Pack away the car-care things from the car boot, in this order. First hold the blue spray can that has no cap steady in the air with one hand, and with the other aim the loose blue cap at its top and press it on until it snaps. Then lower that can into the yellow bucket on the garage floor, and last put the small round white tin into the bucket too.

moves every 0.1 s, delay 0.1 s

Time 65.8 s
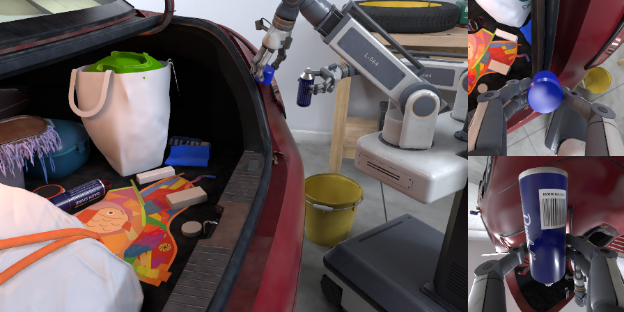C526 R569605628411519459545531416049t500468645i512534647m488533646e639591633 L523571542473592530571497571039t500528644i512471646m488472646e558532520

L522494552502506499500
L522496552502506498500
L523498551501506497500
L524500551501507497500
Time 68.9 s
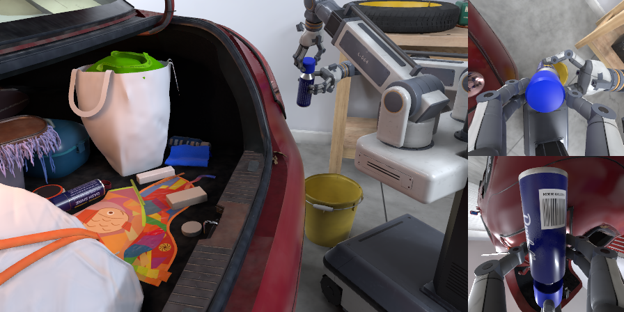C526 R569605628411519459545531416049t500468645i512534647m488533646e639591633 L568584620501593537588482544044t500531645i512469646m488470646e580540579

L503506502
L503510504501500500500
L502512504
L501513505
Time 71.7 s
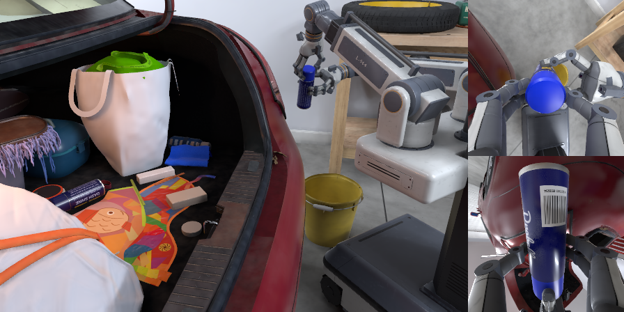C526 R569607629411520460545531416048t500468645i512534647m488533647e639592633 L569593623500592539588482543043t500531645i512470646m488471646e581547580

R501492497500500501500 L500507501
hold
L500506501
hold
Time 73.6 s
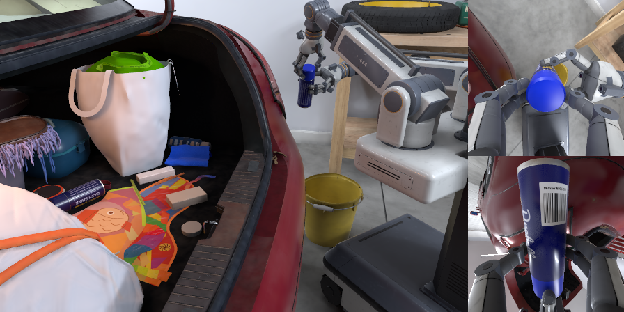C526 R569605628411519460545531416048t500468645i512533646m488533647e639591632 L569591622501592538588482543050t500535645i512467646m488468647e581546580

L500486494t500521500i500483500m500482500
L497477488t500516500i500486500
L492471481500499501500t500508500
R502504500501499498500 L484471472499498502500t500501500
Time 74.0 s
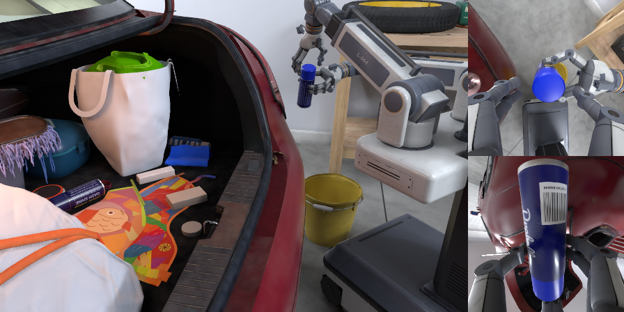C526 R569605628410519460544531416048t500468645i512533646m488533647e639591632 L568584619500592538588482543084t500552645i512451647m488452647e580542578

R505511502503499496500 L477476466499497503500t500499500
R510523504505499492500 L470482461499496504500
R514534506507498489500 L466487458499495505500
R518543508509497486500 L466491455498495505500
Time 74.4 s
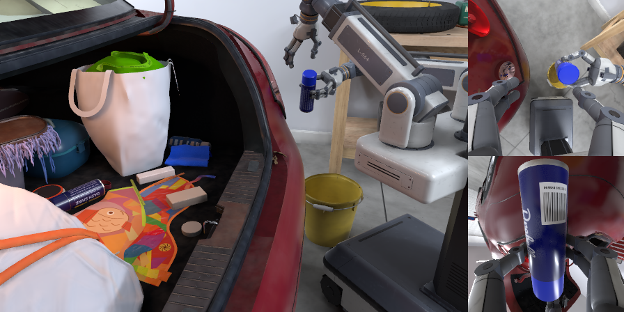C526 R572613629413528460548531418048t500468645i512533646m488533647e640592633 L557576604494593537587486547085t500552645i512450647m488450647e576534568

R519548509510497484500 L467492454498495505500
R520550509510497483500 L469492452498495505500
R520551509510497483500 L470493451498495505500
R520551509511497483500 L472495450497495505500
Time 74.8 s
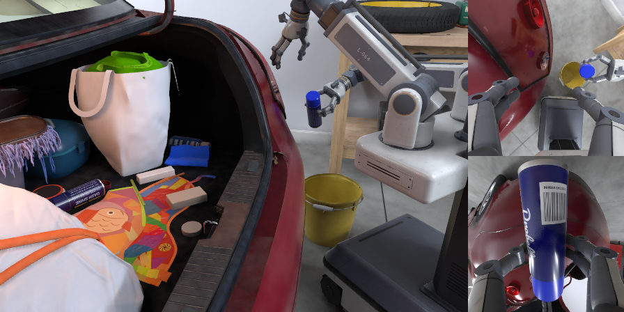C526 R580634633424552461559530425048t500468645i512533646m488533647e641598636 L543572585486593535584493554085t500552645i512450647m488450647e569532554

R520551508511497483500 L474496449497496504500
R520550508511497483500 L475497448497496504500
R520551509510497483500 L476499447497496503500
R519551509510497483500 L476502448497496502500
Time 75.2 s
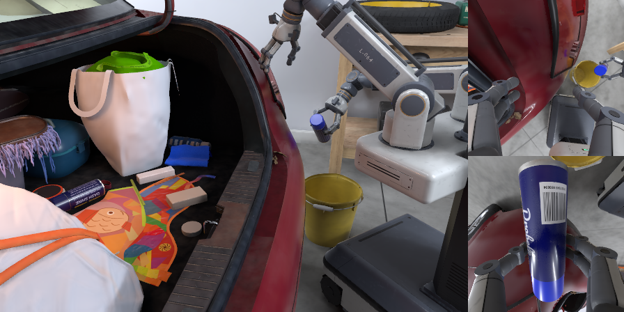C526 R587654636438571467567527431048t500468645i512533646m488533647e640605637 L534571566479593531581499558085t500552645i512450647m488450647e564531540

R519551508511497483500 L474504449497496502500
R519550508511497483500 L472507450497497501500
R519550508511497483500 L471509452496497500500
R519551509510497483500 L469512454496497499500
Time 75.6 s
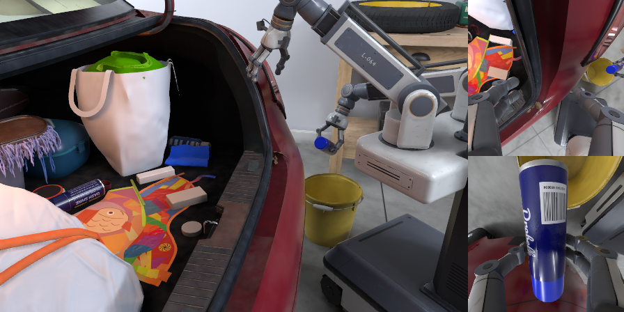C526 R597679641460589478577519439048t500468645i512533646m488533647e636615636 L521574542476593526578503562085t500552645i512450647m488450647e557532525

R519551508510497483500 L467514457496498498500
R519551508511497483500 L464518459496498497500
R519551508511497483500 L462520462496498497500
R518547508510498485500 L462522465496499497500
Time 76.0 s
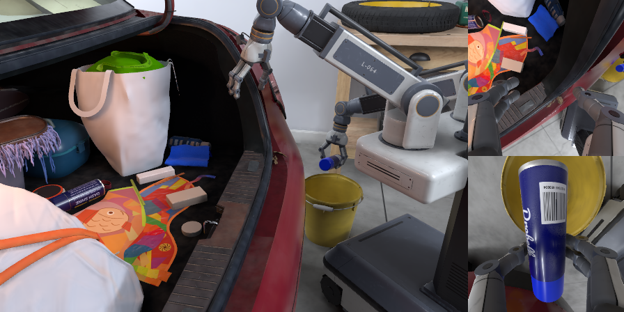C526 R605702645484598490583508444048t500468645i512533646m488533646e631629634 L507581524479596521576503565085t500552645i512450647m488450647e544535514

R515540507508498487500 L462524467496499496500
R511529504506499490500 L462527468495499496500
R507518503504499493500 L462529469495500496500
R503507501 L465532469496500495500
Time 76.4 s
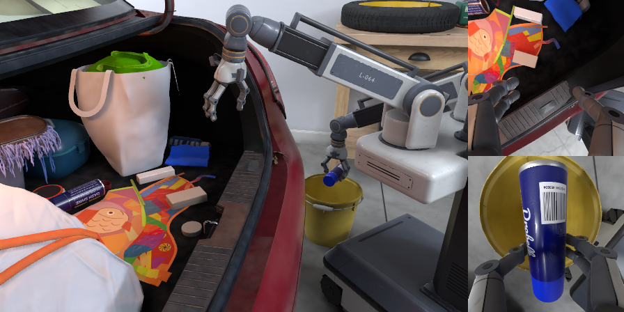C526 R611718647501600500585500447048t500468645i512533646m488533646e626643632 L491592510485598515576502565085t500552645i512450647m488450647e526541505

L467534469496500495500
L471536469496500496500
R501498500 L474538468496500496500
L478540467496500497500
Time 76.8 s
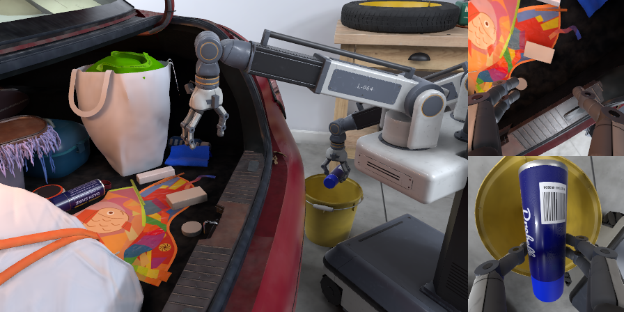C526 R611719648502600501585499447048t500468645i512533646m488533646e625645631 L478607497492599510576499565085t500552645i512450647m488450647e509552496

R501498500501500500500 L482540466495501497500
L487541465495501497500
L490541465496501498500
L493538467497500498500
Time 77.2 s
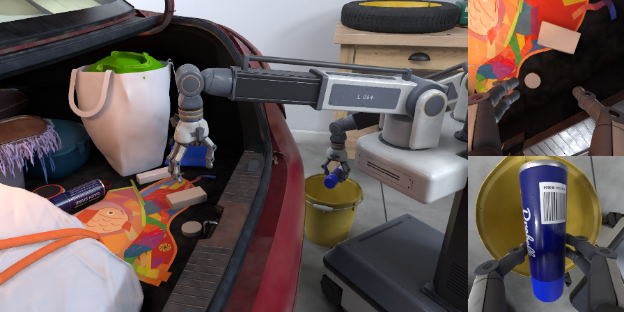C526 R612719648502600502585499447048t500468645i512533646m488533646e626645631 L471625482498600504577499564085t500552645i512450647m488450647e498565487

R500498500 L495533471497500498500
L497524479497500499500
L499514487498501500500
L500505494
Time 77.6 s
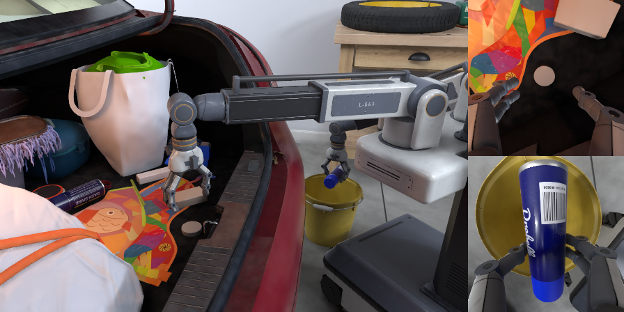C526 R611719648502600502585499447048t500468645i512533646m488533646e625645631 L469638472500600501577499564085t500552645i512450647m488450647e493578479

hold
hold
L501498500
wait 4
L501498501
hold
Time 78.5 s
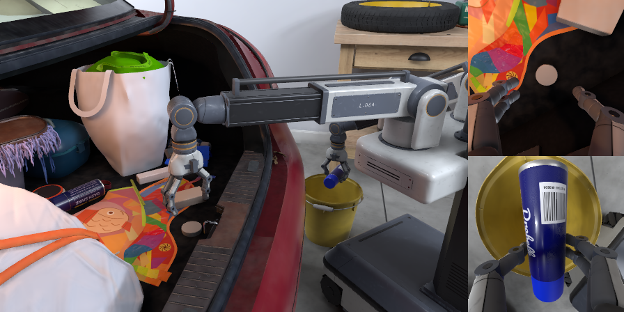C526 R611719648502600502585499447048t500468645i512533646m488533646e625645631 L469639471500600500577500563085t500552645i512450647m488450647e493579478

hold
hold
L501506500t500494500i500505500m500505500
L502514500
L502525500i500505500m500505500
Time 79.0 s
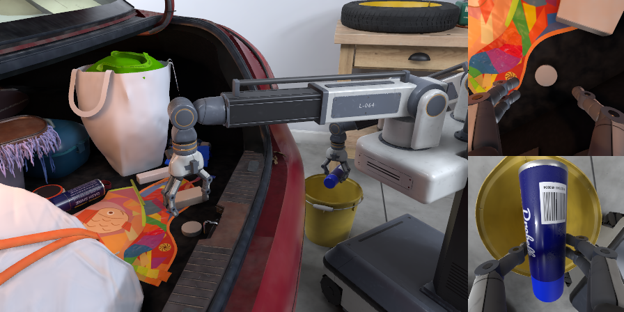C526 R611719648502600502585499447048t500468645i512533646m488533646e625645631 L469641471500600500577500563080t500549645i512452647m488452647e493580478

L502532500i500505500m500505500
L502534500i500505500m500505500
L502529500t500499500i500505500m500505500
L501521500t500497500i500505500m500505500
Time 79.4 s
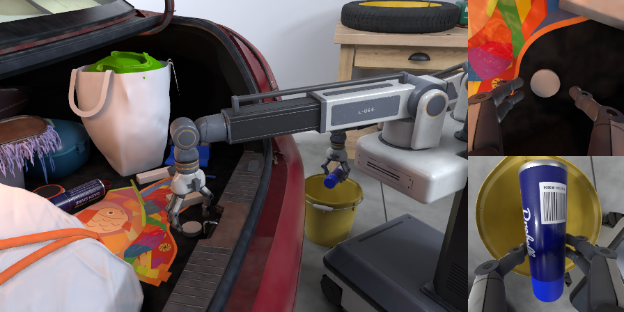C526 R611719648502600502585499447048t500468645i512533646m488533646e625645631 L470653471500600500577500563072t500546645i512457647m488457647e494590478

L501513500t500495500i500505500m500505500
L501505500t500495500i500505500m500505500
Lt500495500i500505500m500505500
Lt500495500
